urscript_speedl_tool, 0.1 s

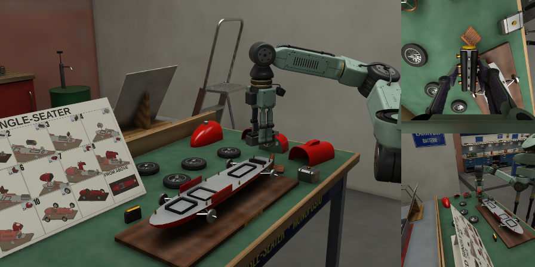R 179 376 1239, 0 100 0, 45 0 -89, 42. Base. Camera 508, 0 29 96, 100 1 0

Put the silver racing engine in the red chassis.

speedl(in_tool([-0.188, 0.122, 0.008, 0.00, 0.08, -0.62]), a=5)
rq_move(188)
set_base([0.000, 0.000, 0.00])
